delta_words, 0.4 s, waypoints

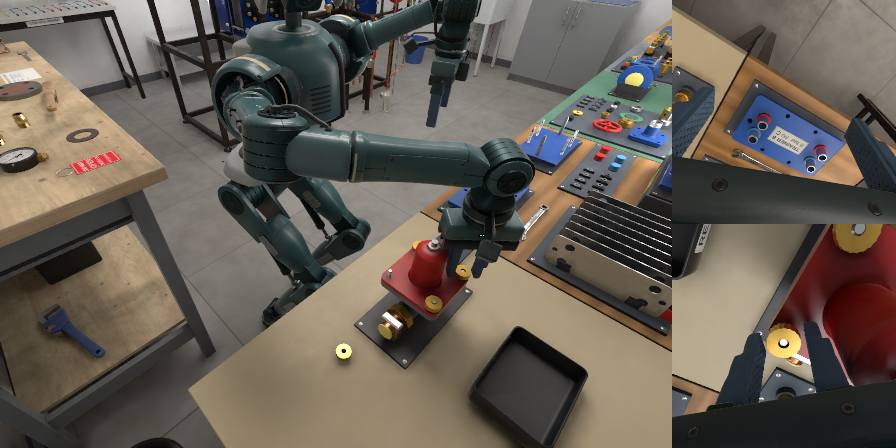R 226 454 388, 1 100 1, -100 1 4, 34. L 237 333 760, 0 100 0, 43 0 90, 110. Base. Camera 1354, 1 67 74, 100 -1 0

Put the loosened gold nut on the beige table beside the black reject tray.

R right 0 cw 19 close 34 L right 0
